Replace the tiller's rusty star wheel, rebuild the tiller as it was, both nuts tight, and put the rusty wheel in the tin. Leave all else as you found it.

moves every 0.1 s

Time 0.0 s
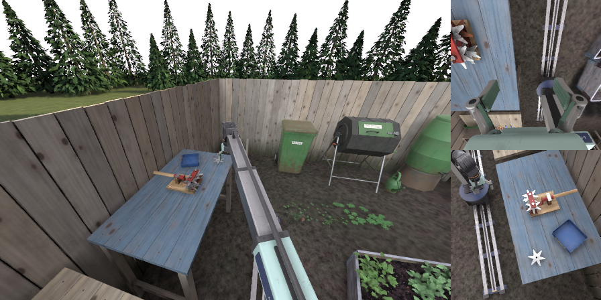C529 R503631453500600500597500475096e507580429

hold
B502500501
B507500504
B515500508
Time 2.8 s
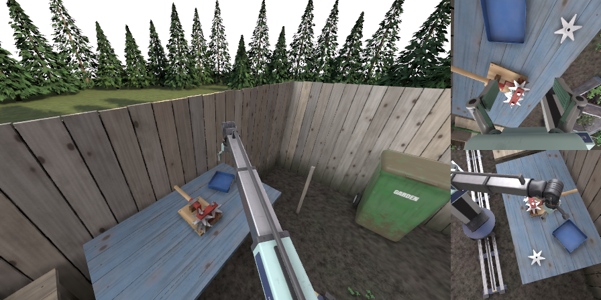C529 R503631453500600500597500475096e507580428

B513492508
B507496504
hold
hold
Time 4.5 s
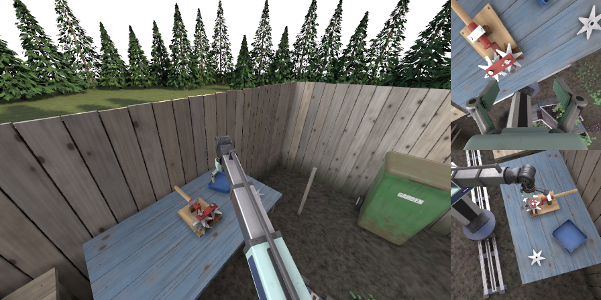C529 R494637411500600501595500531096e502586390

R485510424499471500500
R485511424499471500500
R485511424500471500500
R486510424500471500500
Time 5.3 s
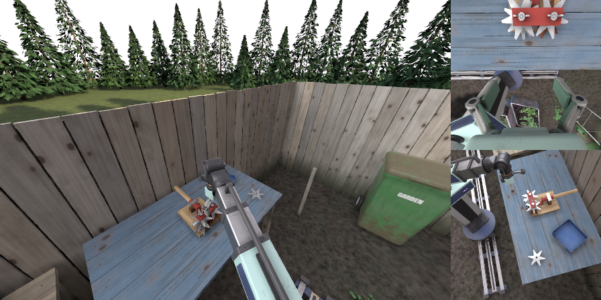C529 R487642371500600500566500575096e496593350

hold
R500500499
hold
R498503502500500500460
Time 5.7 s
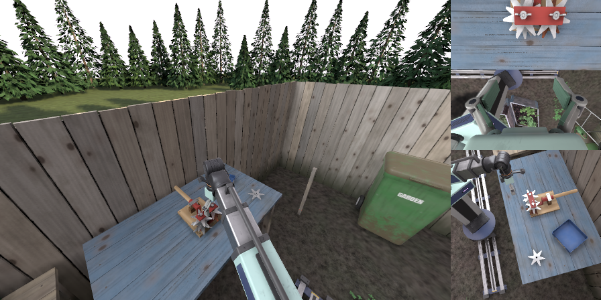C529 R487642371500600500566500575096e496593349

R489517511500501500460
R479534521500502500460
R471548530500503500460
R467555535500503500460
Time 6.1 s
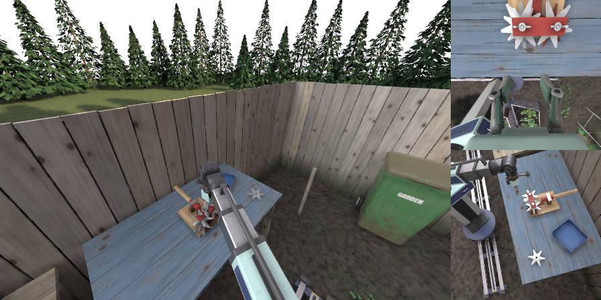C529 R481652377500600500567500574050e492599354

R466556536500503500460
R467554534500502501460
R475540525501502501482
hold
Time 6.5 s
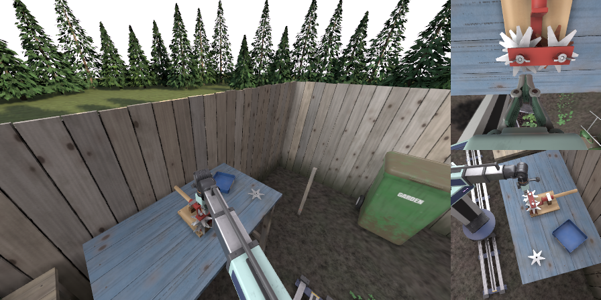C529 R471667387500600500569500572000e483613364

R494509506
R498503501500500500500
hold
R500500500
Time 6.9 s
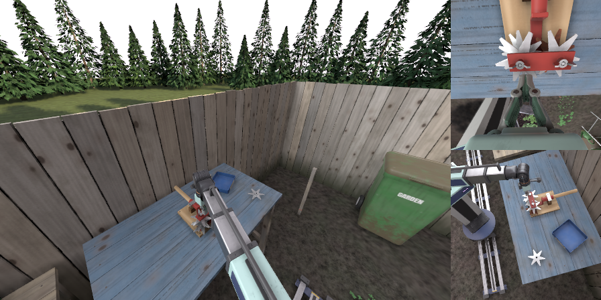C529 R470669387500600500569500572000e482615365

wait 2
R500507500
R501514501
R501514506
R501509513
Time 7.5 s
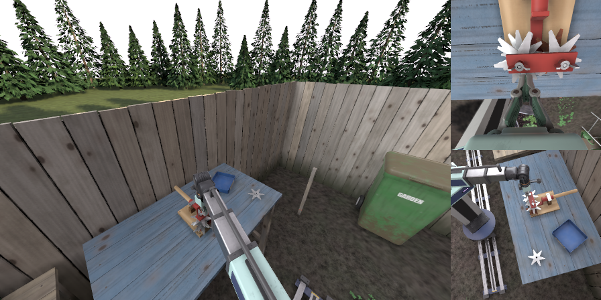C529 R471672388500600500569500572000e482617366

R498504517
R495501518
R491501516
R486500517
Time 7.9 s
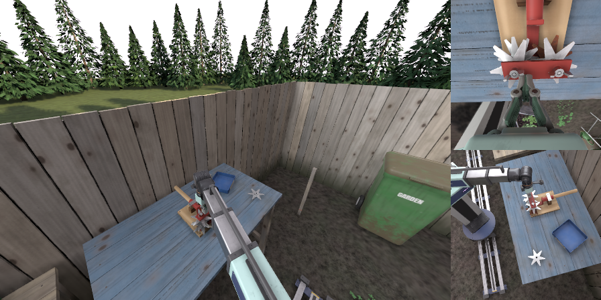C529 R470672393500600499569500572000e480618371

R477500514
R469499508
R467500495
R470500481
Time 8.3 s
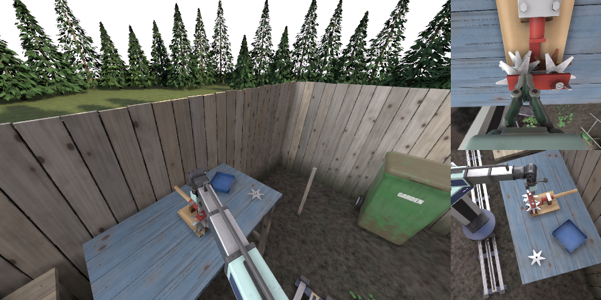C529 R462672396500600500569500572000e473618374

R482500469
R496499462
R514499465
R528499473
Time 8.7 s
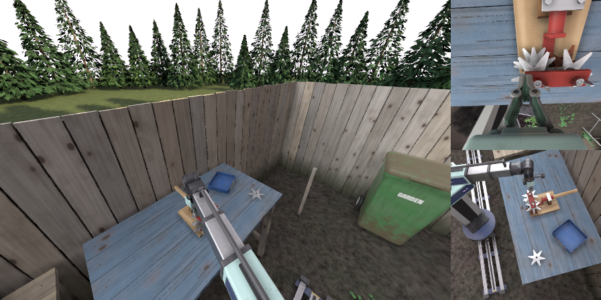C529 R459672386500600500569500572000e471618365

R536500487
R538500504
R531500521
R521500532
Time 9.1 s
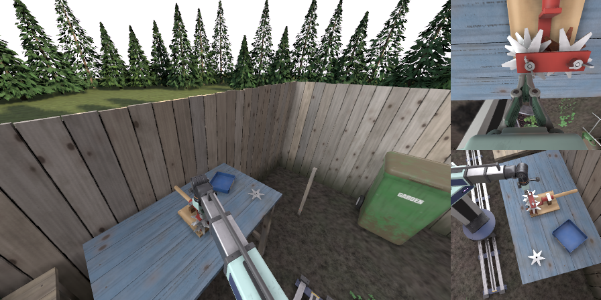C529 R469672384499600500569501572000e481618363

R505500538
R488500537
R473500527
R464500514
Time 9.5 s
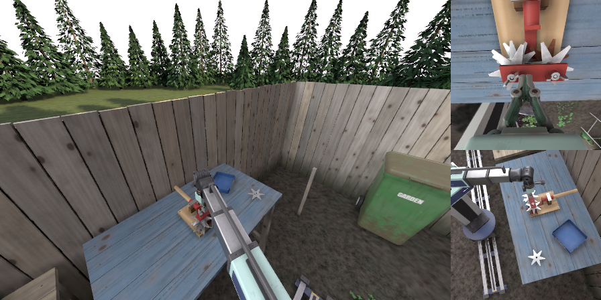C529 R468672395500600499569500572000e479617373

R463500496
R467499480
R480499468
R494499462
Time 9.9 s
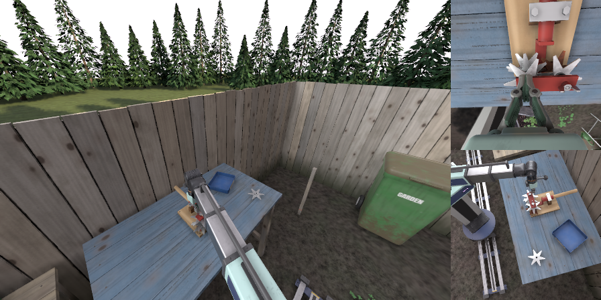C529 R458672392500600500569500572000e470617370

R512500464
R526500472
R535500486
R538500502
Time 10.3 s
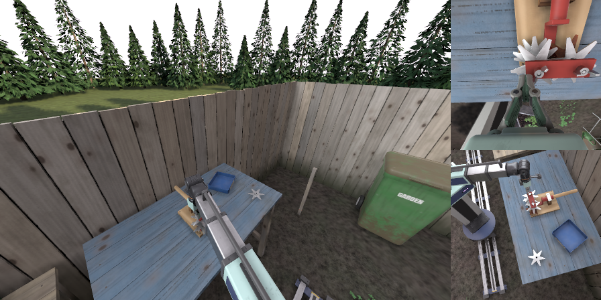C529 R463672383500600500569500572000e476617361

R532500519
R522500531
R506500537
R490500537
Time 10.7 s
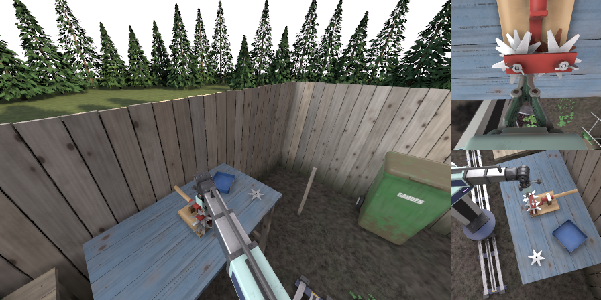C529 R471672390500600500569501572000e482617367

R475500528
R465499516
R463499498
R466499482
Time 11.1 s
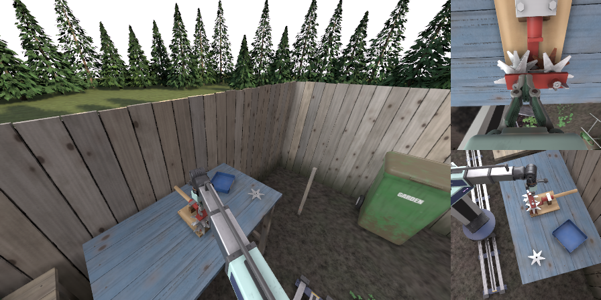C529 R463672396500600500569500572000e474617374

R478500469
R492500462
R511500463
R525499470
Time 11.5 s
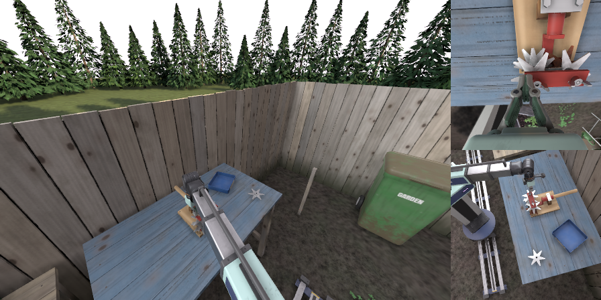C529 R458672387500600500569500572000e471617365

R534499484
R538499500
R530500518
R520500528
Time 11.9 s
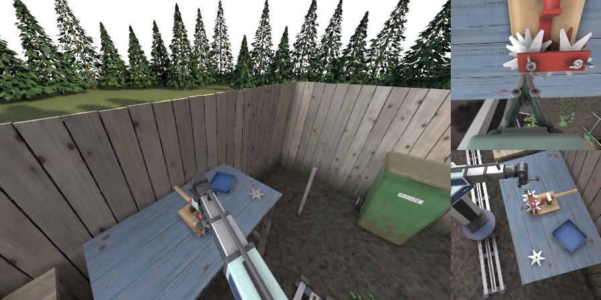C529 R468671384500600500569500572000e480617362

R510500525
hold
R501500507
hold
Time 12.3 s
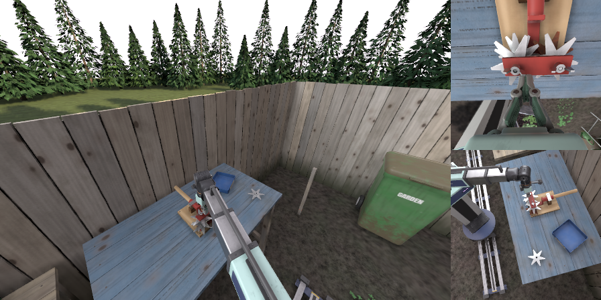C529 R471671390500600500569500572000e482617368

hold
hold
R495500512
R489500522
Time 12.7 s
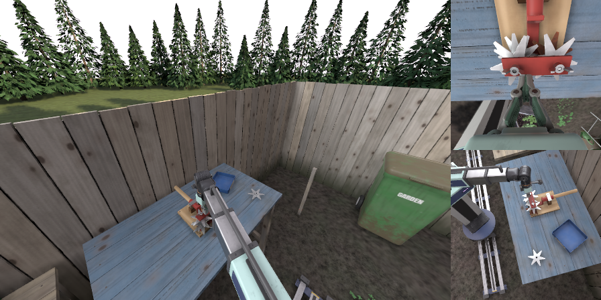C529 R471671391500600500569500572000e482617369

R478500524
R468500517
R464500499
R466500483
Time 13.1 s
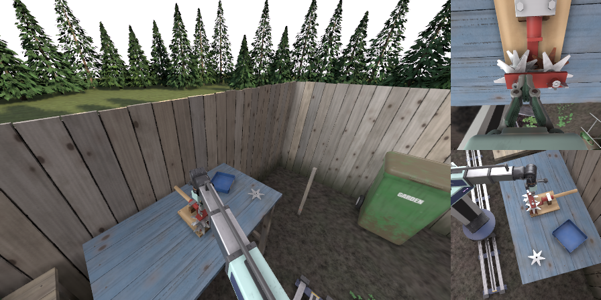C529 R463671396500600500569500572000e474617374

R477500470
R490500463
R508499463
R524499469
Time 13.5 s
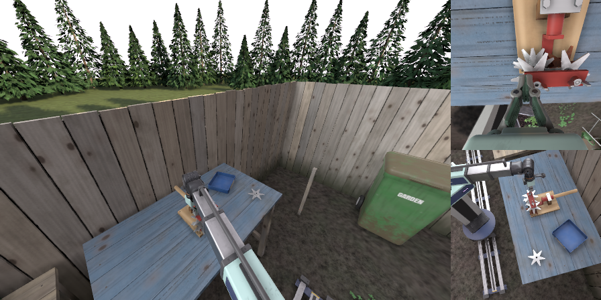C529 R458671387500600500569500572000e471617365

R534499483
R538500498
R534500517
R525500529
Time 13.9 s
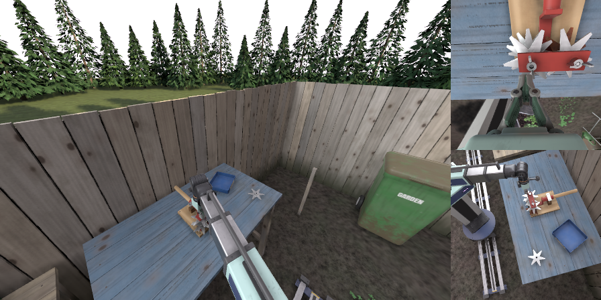C529 R468671384500600500569500572000e480617362

R510500537
R493500537
R478500527
R470500516
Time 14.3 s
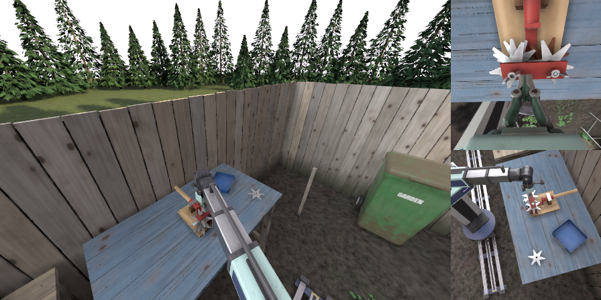C529 R469671394500600499569501572000e480617372

R475500505
R484498501
R493489500
R498481498500500500536
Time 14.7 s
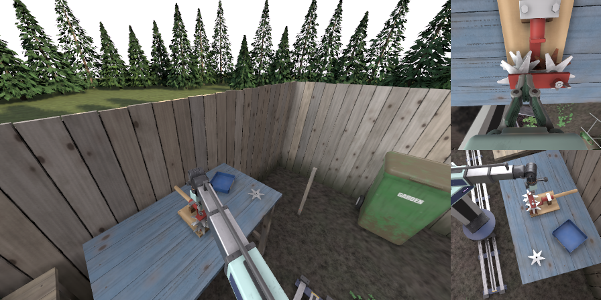C529 R463670396500600500569500572000e474616374

R503483488
R507491478
R507498478
hold
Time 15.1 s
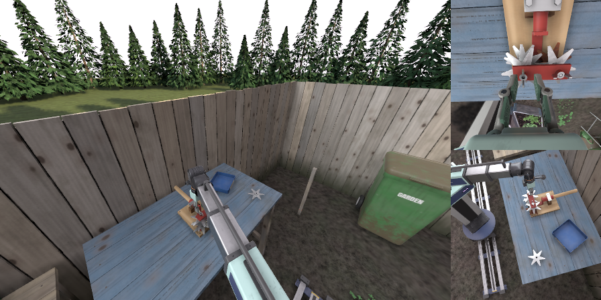C529 R464666391500600500569500572037e476613369

hold
hold
hold
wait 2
R500514499
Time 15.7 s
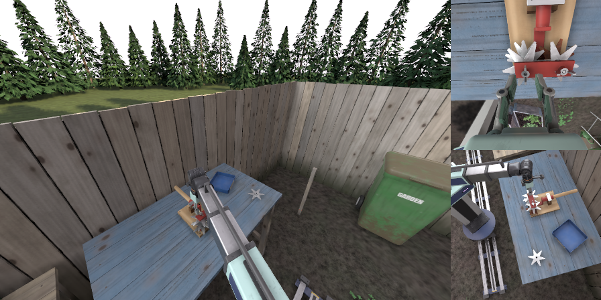C529 R464667390500600500569500572036e476613368

R500526499
R500527499
R500519500
hold
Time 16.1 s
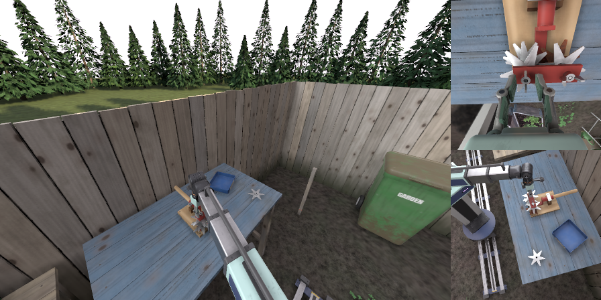C529 R464674389500600500569500572036e476619368

hold
hold
R500500500500500500464
hold
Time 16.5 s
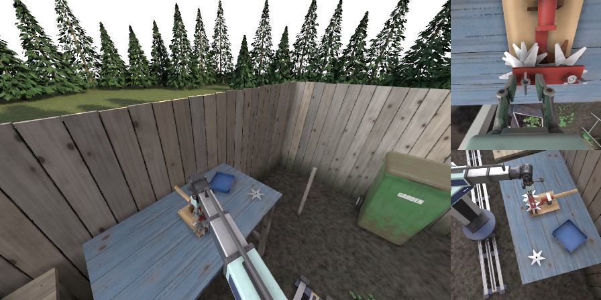C529 R464674389500600500569500572036e476619368

hold
hold
hold
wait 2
R500497500
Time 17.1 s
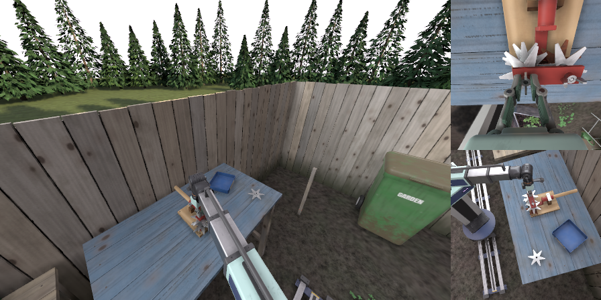C529 R464674389500600500569500572017e476619368

R500495500
R500495500
hold
hold
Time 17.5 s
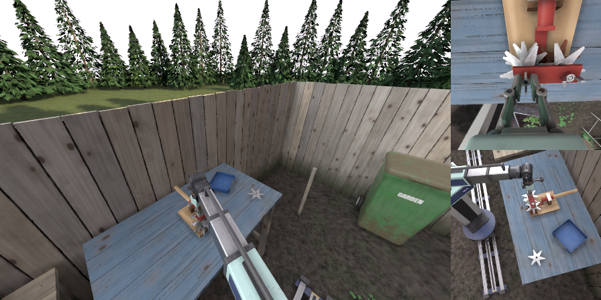C529 R464673389500600500569500572017e476618368

hold
R500480498
R501465493
R503470477
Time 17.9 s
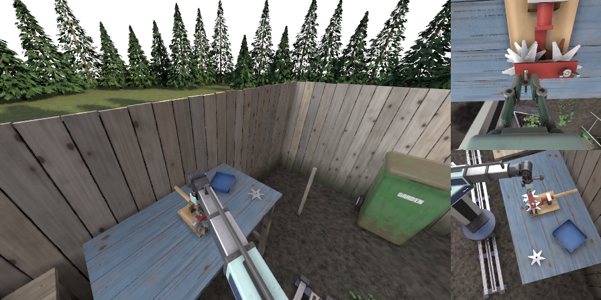C529 R464667388500600500569500572017e476615367

R506492460
R507518447
R508535442
R508543441
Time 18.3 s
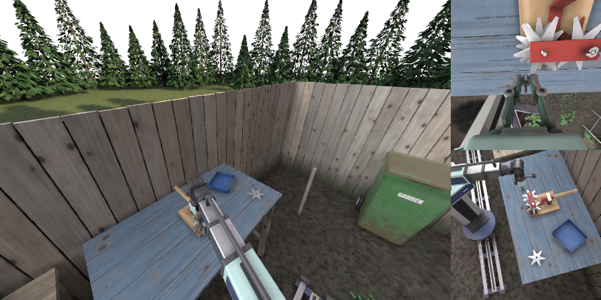C529 R467672373500600500569500572017e478616354

R508548442
R507553448
R506559457
R505565471
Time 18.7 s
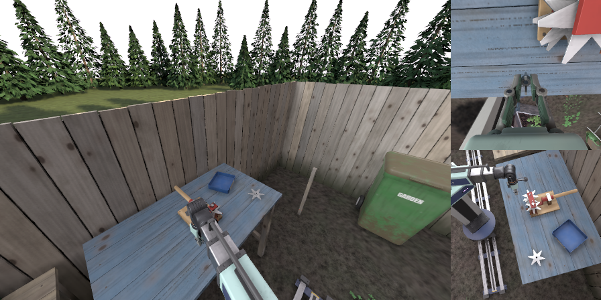C529 R469688358500600500569500572017e482629338

R503567483
R501552493
R500532497
R500514499
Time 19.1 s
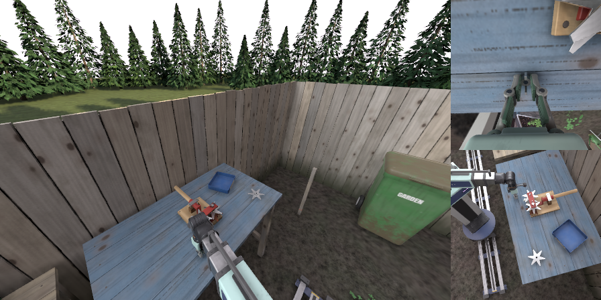C529 R469704355500600500569500572017e483644334

hold
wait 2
R500501500500500500519
hold
hold
